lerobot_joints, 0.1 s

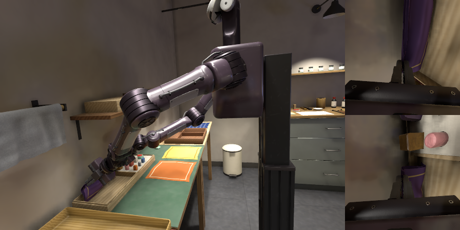R joints 37 5 -62 59 17 -46 -41, 691 -1 102, 80 0 -60, -60 0 -80, 3. L joints 72 36 -115 75 -4 -36 22, 691 198 101, 80 0 -60, -60 0 -80, 3. Torso joints 802. Base. Camera 80 884 519, 27 -95 -17, -96 -26 -7
{"right_j1.pos": 37.3, "right_j2.pos": 5.3, "right_j3.pos": -62.3, "right_j4.pos": 59.4, "right_j5.pos": 17.2, "right_j6.pos": -45.7, "right_j7.pos": -40.8, "right_grip.pos": 3, "left_j1.pos": 71.7, "left_j2.pos": 35.5, "left_j3.pos": -114.8, "left_j4.pos": 75.1, "left_j5.pos": -3.7, "left_j6.pos": -35.7, "left_j7.pos": 21.8, "left_grip.pos": 3, "t1.pos": 802.1, "forward.pos": 0.0, "left.pos": 0.0, "turn_left.pos": 0.0}

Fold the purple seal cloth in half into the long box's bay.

{"right_j1.pos": 36.1, "right_j2.pos": 5.4, "right_j3.pos": -61.0, "right_j4.pos": 60.5, "right_j5.pos": 15.2, "right_j6.pos": -47.5, "right_j7.pos": -40.7, "right_grip.pos": 3, "left_j1.pos": 71.2, "left_j2.pos": 36.1, "left_j3.pos": -113.6, "left_j4.pos": 75.9, "left_j5.pos": -7.1, "left_j6.pos": -34.9, "left_j7.pos": 23.0, "left_grip.pos": 3, "t1.pos": 802.1, "forward.pos": 0.0, "left.pos": 0.2, "turn_left.pos": 0.0}
